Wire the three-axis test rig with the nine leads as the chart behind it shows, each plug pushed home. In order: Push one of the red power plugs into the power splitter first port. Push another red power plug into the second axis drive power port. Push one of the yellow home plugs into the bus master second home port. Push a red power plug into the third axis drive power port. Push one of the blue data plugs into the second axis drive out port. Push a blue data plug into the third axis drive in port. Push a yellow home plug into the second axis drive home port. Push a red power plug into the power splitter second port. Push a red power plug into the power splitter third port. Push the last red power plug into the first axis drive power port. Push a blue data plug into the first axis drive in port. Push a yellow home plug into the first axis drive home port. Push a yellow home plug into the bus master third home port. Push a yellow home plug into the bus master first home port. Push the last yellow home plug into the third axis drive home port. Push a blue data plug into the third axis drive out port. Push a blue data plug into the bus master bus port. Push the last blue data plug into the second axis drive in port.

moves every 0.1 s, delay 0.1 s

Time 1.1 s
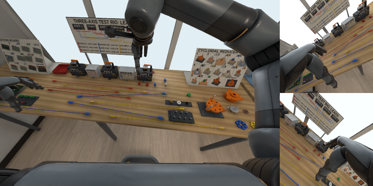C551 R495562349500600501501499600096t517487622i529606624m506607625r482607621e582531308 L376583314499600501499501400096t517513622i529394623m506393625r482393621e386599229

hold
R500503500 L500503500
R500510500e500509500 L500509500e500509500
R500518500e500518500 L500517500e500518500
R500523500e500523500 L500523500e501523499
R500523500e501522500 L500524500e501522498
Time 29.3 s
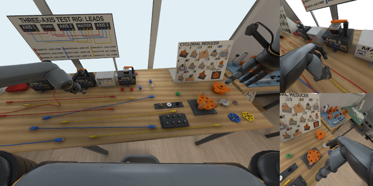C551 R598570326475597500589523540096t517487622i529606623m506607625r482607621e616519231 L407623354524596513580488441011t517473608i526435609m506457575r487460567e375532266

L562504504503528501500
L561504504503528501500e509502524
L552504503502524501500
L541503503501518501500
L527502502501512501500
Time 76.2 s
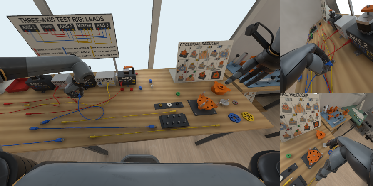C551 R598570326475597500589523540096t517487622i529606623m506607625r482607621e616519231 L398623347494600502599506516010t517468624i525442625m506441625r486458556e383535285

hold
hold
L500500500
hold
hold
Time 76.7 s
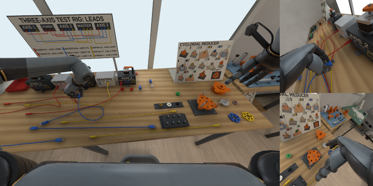C551 R598570326475597500589523540096t517487622i529606623m506607625r482607621e616519231 L397623347494600502598506516010t517468624i525442625m506441625r486458556e383535285

hold
hold
L498503514500502500500
L496507528501504500500
L496510537
L497510539
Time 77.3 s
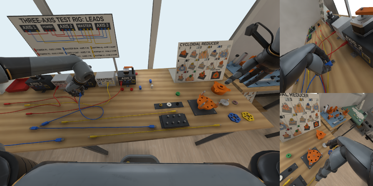C551 R598570326475597500589523540096t517487622i529606623m506607625r482607621e616519231 L396625354494600503599506513010t517468624i525442625m506441625r486458556e386538290

L498508536
L497504530
L498501521
L499500513
L500500508
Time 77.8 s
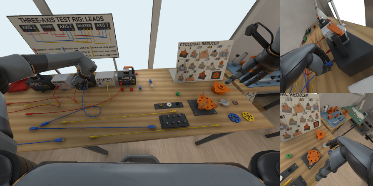C551 R598570326475597500589523540096t517487622i529606623m506607625r482607621e616519231 L395628370494600503599505513010t517468624i525442625m506441625r486458556e393543298

L499501506
L499502505
L500503504
L500501504
L499500505
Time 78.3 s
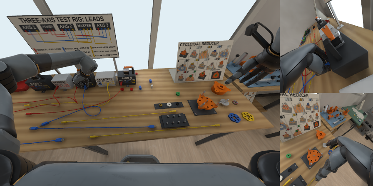C551 R598570326475597500589523540096t517487622i529606623m506607625r482607621e616519231 L395629373494600503599506513010t517468624i525442625m506441625r486458556e395544300

hold
hold
Lt506471488
hold
L500500502t506467485i499518492m500516491
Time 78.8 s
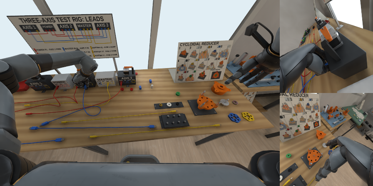C551 R598570326475597500589523540096t517487622i529606623m506607625r482607621e616519231 L395629374494600503599505513010t517468624i524442625m506441625r486458556e395544300

L500500503501500501500t506463483i498520491m500518490
L500500504502500501500t506462482
L501500506503500500500
L501500507504500500500
L501500508504501500500
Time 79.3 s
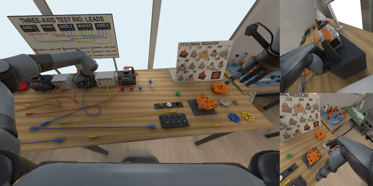C551 R598570326475597500589523540096t517487622i529606623m506607625r482607621e616519232 L395628374493600505599506513010t516468624i524442625m506442624r486458556e395544301

L501500509503501500500
L501501510502500500500
R501501502 L502501512
L502501512
R500501502 L503501511t507462481i498519492
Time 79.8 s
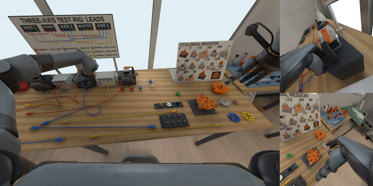C551 R598570326475597500589523540096t517487622i529606623m506607625r482607621e616519232 L395629376493599508599506514010t515468624i524442625m506441624r486458556e396545302

L502501511
L502501512
hold
hold
hold
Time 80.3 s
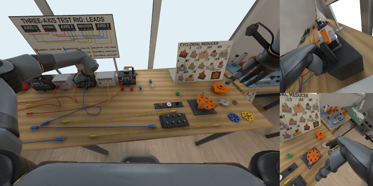C551 R598569326475597500589523540096t517487622i529606623m506607625r482607621e616519232 L395629377493599508599506515009t514467623i525442625m506440624r486458556e396545303

L502501507t504480493i499510496m500510496
L501500504t501500500i500501500m500501500
L501500502t500501500i500499500m500499500
R500501503 L500499501t500502500i500499500m500499500
L500499501t500502500i500498500m500498500
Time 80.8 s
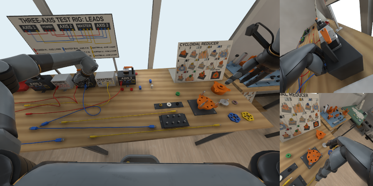C551 R598570326475597500589523540096t517487622i529606623m506607625r482607621e616519231 L395628375493599509599506514014t514469624i525439625m506438625r486458556e395544300

R499500501 L499499501t500502500i500498500m500498500
R499500501 Lt501503499i500495499m500496499r500501504
Lt502502500r500502506
L499498501t502501500i500495499m500499500r500502506
L500489500t502503501i501492500m500497501r500501506
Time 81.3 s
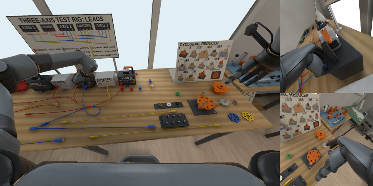C551 R598570326475597500589523540096t517487622i529606623m506607625r482607621e616519231 L394628375493599509599506513021t515472623i525436624m506434624r487460562e395544300

L501479496500501500500t501503500i501492500m500498500
L503472484500504500500r500500503e487479484
L506471469499507500500i500499501r500500502e480473473
R501499498 L515479455499512500500i500503500
L524489449499517500500i500504500
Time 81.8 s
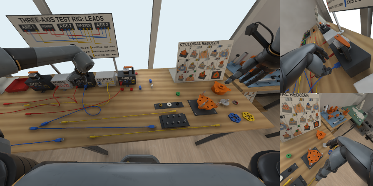C551 R598570326475597500589523540096t517487622i529606623m506607625r482607621e616519231 L398616363494599510600506502028t516475623i526429625m506432624r487460566e387533289

L537497453499520500500
L548501462498520501500
L555503469498520501500
L558504472498521500500
L558504472498521500500
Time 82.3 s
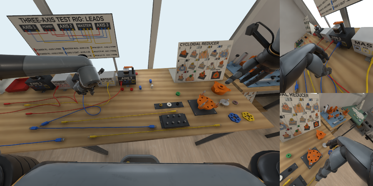C551 R598570326475597500589523540096t517487622i529606623m506607625r482607621e616519231 L423616343496599510594507465026t516475623i525432624m506432624r487460566e384530284

L557503472499521500500e515498520
R499500500 L557503472499521500500
L557503472499521500500
L557503472499521500500
L557503472499521500500
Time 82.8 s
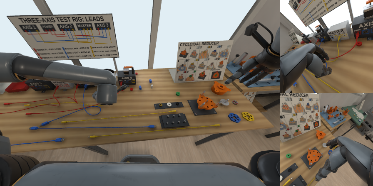C551 R598570326475597500589523540096t517487622i529606623m506607625r482607621e616519231 L454618328499600510573507432026t516475623i525432624m506432624r487460566e395531298

L557504472499521501500
L557503473499520500500
L557503473498520500500e550506527
L557503472498521500500
L557504472499521500500
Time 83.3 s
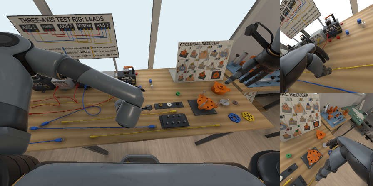C551 R598570326475597500589523540096t517487622i529606623m506607625r482607621e616519231 L484619313501600507542506409026t516475623i525432624m506432624r487460566e420535313

L555503473499521500500
L547502477499518500500
L537502481499514499500
L524502488500509499500
L514501493500505500500
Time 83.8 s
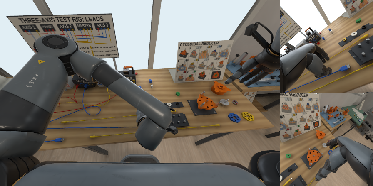C551 R598570326475597500589523540096t517487622i529606623m506607625r482607621e616519231 L507621301502600506514506401026t516475623i525432624m506432624r487460566e442538317

L506500497
L502500499500501499500
hold
hold
hold
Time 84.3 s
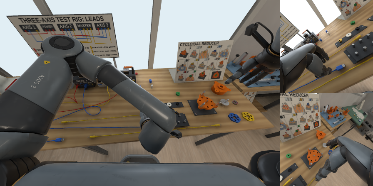C551 R598570326475597500589523540096t517487622i529606623m506607625r482607621e616519231 L509621301503600506512506401026t516475623i525432624m506432624r487460566e444539317

L503507500i500499500
L506515500500501500500t501491498i500503499m500504499r500500499
L508521499500502500500t500499500i500501500m500502500r500500501
L509524499t501493499i500503500m500503499r500500499
L508525499500501500500t502482495i499509498m500508497r500500498
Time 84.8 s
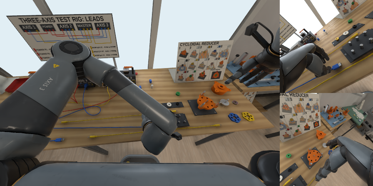C551 R598570326475597500589523540096t517487622i529606623m506607625r482607621e616519231 L512629300503600506510505401020t517471623i525433624m506435624r487460567e449544318

L507524499500501500500t500502501i500499501m500499501r500499500
L503517499t500493498i500503499m500504499r500500499
L501509500t499511503i500496501m500495502r500500502
Lt500514504
Lt500518505i500498501
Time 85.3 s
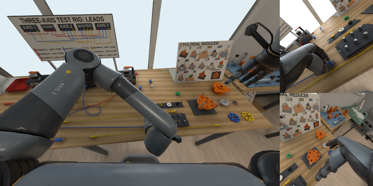C551 R598570327475597500589523540096t517487622i529606623m506607625r482607621e617519232 L515635301503600506509506401008t517460620i525435624m506436624r487460566e452548318

R501501502 L499508501t500520505
Lt500520505
Lt500510502
Lt500505501
Lt500498500i500502500m500502500
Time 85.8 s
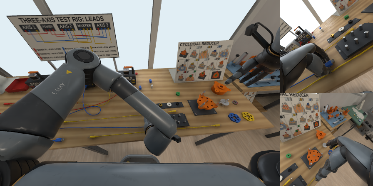C551 R598570326475597500589523540096t517487622i529606623m506607625r482607621e616519231 L514636301503600505509505401024t516475624i525435624m506434624r487460567e452548318

L499503499t500493500i500504500m500505500
L497503499i500504500
Lt500493500i500505500m500505500
Lt500492499i500505500m500505500
L498504502t499498499i500505500m500505500
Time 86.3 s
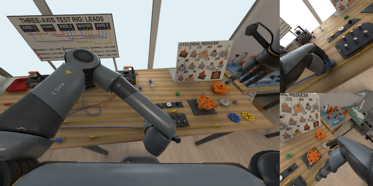C551 R598570326475597500589523540096t517487622i529606623m506607625r482607621e616519232 L514636300503600505509505401014t517470625i525440625m506440625r487460567e451548318

Lt500492498i500502499m500502499
L498505502t501481495i499507498m500506497r500500498
Lt502471490i499511495m500510494r500500497
Lt503468488i499513495m500512494
Lr500500497
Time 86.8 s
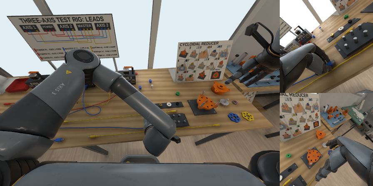C551 R598570326475597500589523540096t517487622i529606623m506607625r482607621e616519232 L514636300503600505509505401010t517468624i525442624m506442624r487460564e452548318

Lm500511495r500500497
hold
Lt503469488m500512495r500500497
L498500503
L498496503t503468487i499513495m500512494r500500497
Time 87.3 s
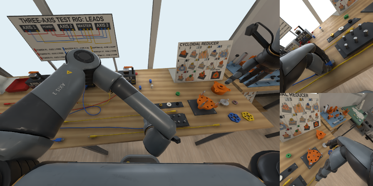C551 R598570326475597500589523540096t517487622i529606623m506607625r482607621e616519232 L514636300503600505509505401010t517468624i525442624m506442624r487460560e452548318

L499486502e495496501
L499475501500499500500e493489500
L495464505500494500500t504469487i499514494m500514493r500499498e488480500
L490458513500489500500e482478499
L483463523500480500500e478481499
